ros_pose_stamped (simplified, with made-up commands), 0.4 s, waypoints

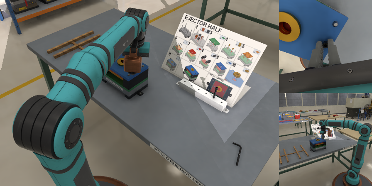R 449 326 146, 0 1 -100, 80 -60 -1, 12. Base. Camera 25 -404 793, 38 62 -69, 86 -51 1
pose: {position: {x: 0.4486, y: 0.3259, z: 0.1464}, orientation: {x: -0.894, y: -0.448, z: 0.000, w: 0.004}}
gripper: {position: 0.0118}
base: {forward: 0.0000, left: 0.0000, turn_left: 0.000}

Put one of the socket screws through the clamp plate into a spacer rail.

pose: {position: {x: 0.4497, y: 0.3252, z: 0.1451}, orientation: {x: -0.819, y: -0.574, z: 0.003, w: -0.002}}
gripper: {position: 0.0268}
base: {forward: 0.0000, left: 0.0001, turn_left: 0.000}
